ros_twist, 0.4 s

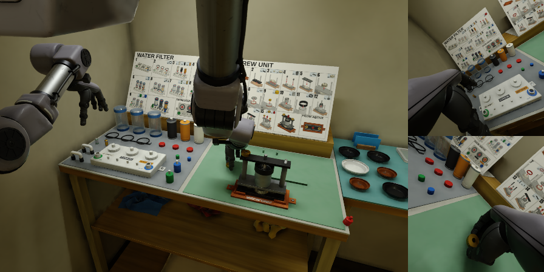R 566 -218 15, 0 0 -100, 98 19 0, 23, tips 15 25 124, 22 65 125, 5 62 126, -11 40 66, -27 38 59. L 436 224 236, 0 0 -100, -100 0 0, 96, tips 15 12 123, 26 -105 124, 5 -106 125, -16 -106 122, -40 -102 103. Base. Camera -264 -261 569, 87 15 -47, 18 -98 1

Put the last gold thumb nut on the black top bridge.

right_twist: {linear: {x: 0.000, y: 0.000, z: 0.000}, angular: {x: 0.00, y: 0.00, z: 0.00}}
right_gripper: {position: 0.004}
right_thumb: {thumb_x: 0.005, thumb_y: 0.045, thumb_z: -0.010}
right_index: {index_x: 0.000, index_y: -0.009, index_z: -0.005}
right_middle: {middle_x: 0.000, middle_y: -0.007, middle_z: -0.007}
right_ring: {ring_x: 0.000, ring_y: 0.000, ring_z: -0.008}
right_little: {little_x: 0.001, little_y: 0.000, little_z: -0.006}
left_twist: {linear: {x: 0.000, y: 0.000, z: 0.000}, angular: {x: 0.00, y: 0.00, z: 0.00}}
left_gripper: {position: 0.096}
left_thumb: {thumb_x: 0.000, thumb_y: 0.000, thumb_z: 0.000}
left_index: {index_x: 0.000, index_y: 0.000, index_z: 0.000}
left_middle: {middle_x: 0.000, middle_y: 0.000, middle_z: 0.000}
left_ring: {ring_x: 0.000, ring_y: 0.000, ring_z: 0.000}
left_little: {little_x: 0.000, little_y: 0.000, little_z: 0.000}
cmd_vel: {linear: {x: 0.000, y: 0.000}, angular: {z: 0.000}}
